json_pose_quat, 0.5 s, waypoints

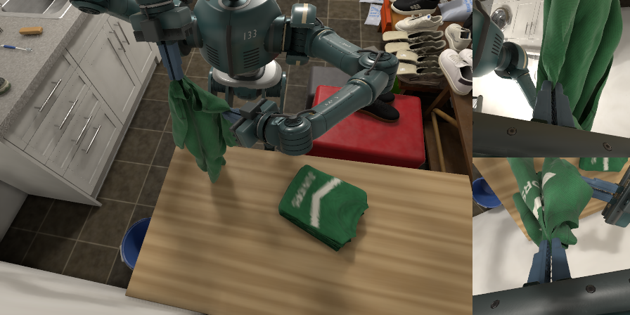R 432 -43 1322, 38 14 -91, 9 98 19, 4. L 433 61 1200, -48 -78 -41, 85 -53 0, 3. Base. Camera 837 200 1738, -46 -16 -87, -19 98 -8
{"right": {"position": [0.432, -0.043, 1.322], "rotation": [0.191, 0.061, 0.976, 0.084], "gripper": 0.004}, "left": {"position": [0.433, 0.061, 1.200], "rotation": [0.264, 0.733, 0.407, -0.477], "gripper": 0.003}, "base": [0.000, 0.000, 0.000]}

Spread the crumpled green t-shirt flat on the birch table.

{"right": {"position": [0.432, -0.061, 1.321], "rotation": [0.179, 0.036, 0.967, 0.176], "gripper": 0.000}, "left": {"position": [0.434, 0.096, 1.242], "rotation": [0.287, 0.713, 0.481, -0.421], "gripper": 0.002}}
